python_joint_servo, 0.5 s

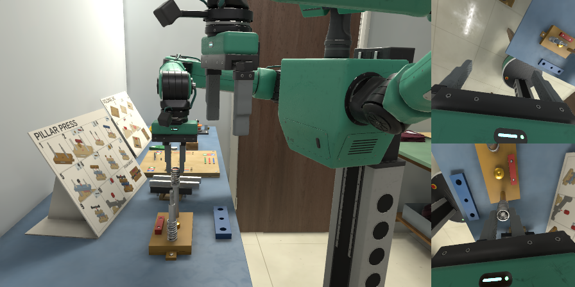R joints 98 13 -95 94 -83 87 6, 546 39 165, 0 -2 -100, 96 -27 1, 22. L joints 136 58 -119 100 114 -97 37, 538 375 349, 0 0 -100, 0 -100 0, 110. Torso joints 627. Base. Camera 707 829 431, -31 -92 -24, -95 32 2
right.servo_j([1.705, 0.225, -1.661, 1.639, -1.451, 1.518, 0.109])
right.gripper.move(0.022)
left.servo_j([2.380, 1.019, -2.083, 1.751, 1.996, -1.698, 0.653])
left.gripper.move(0.110)
torso.move(0.627)
base.move(0.000, 0.000, 0.000)

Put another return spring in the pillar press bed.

right.servo_j([1.635, 0.215, -1.738, 1.633, -1.520, 1.429, 0.114])
right.gripper.move(0.000)
left.servo_j([2.380, 1.018, -2.082, 1.745, 1.997, -1.700, 0.648])
torso.move(0.625)
